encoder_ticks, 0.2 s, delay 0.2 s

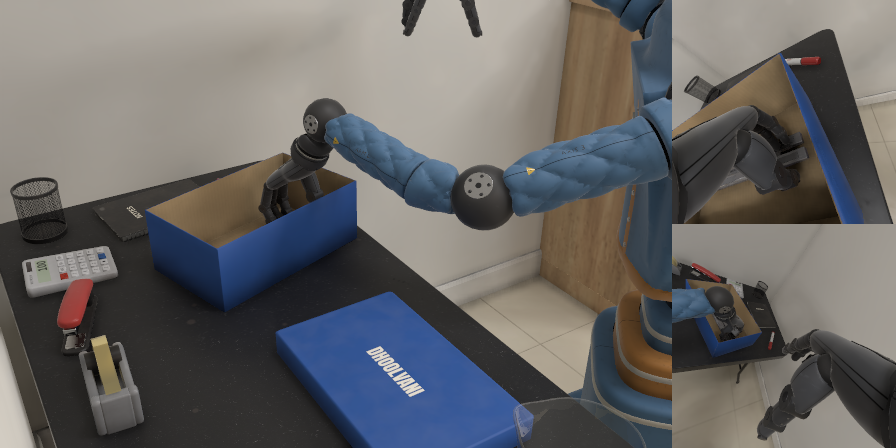R joints 128 19 -78 103 -99 101 -98, 511 -24 347, 0 0 -100, 100 0 0, 96, tips 17 -13 122, 29 106 124, 6 107 125, -18 107 121. L joints 76 15 -48 59 43 -76 14, 729 156 38, -16 4 -99, -95 26 16, 40, tips 17 -18 124, 26 -74 124, 6 -75 124, -15 -76 121. Torso joints 218. Camera 338 1278 685, 24 -84 -49, -96 -26 -2
3500,2262,1166,3224,923,3196,938,96,17,-13,122,29,106,124,6,107,125,-18,107,121,2916,2221,1507,2715,2539,1184,2207,40,17,-18,124,26,-74,124,6,-75,124,-15,-76,121,218

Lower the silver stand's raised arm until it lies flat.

3493,2262,1167,3223,921,3197,937,96,17,-13,122,29,106,124,6,107,125,-18,107,121,2906,2214,1516,2703,2530,1186,2198,43,17,-18,124,26,-77,125,6,-76,124,-15,-76,121,224
